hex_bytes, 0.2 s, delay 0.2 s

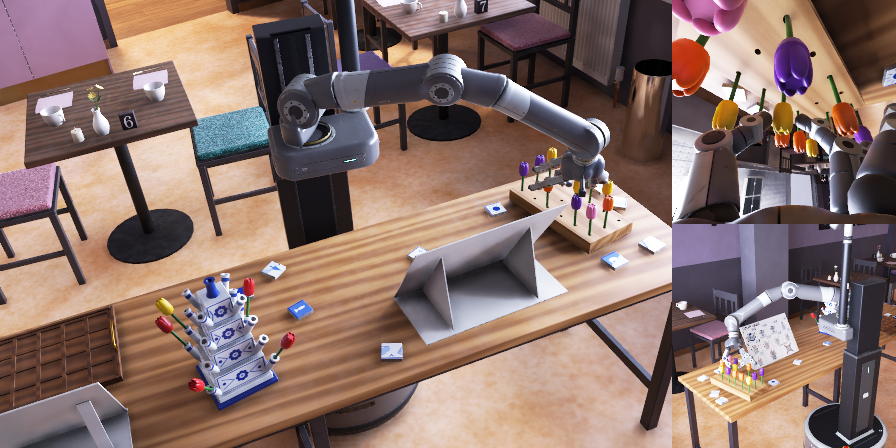R 583 1162 1640, 15 84 51, -96 0 28, 31, tips 0 -28 176, 30 125 156, 0 26 178, -30 119 162. Base. Camera 1296, -6 60 80, 99 10 0

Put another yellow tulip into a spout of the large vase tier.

8087FB801800800800EFC8008118008008008008007EE800800800800800800800
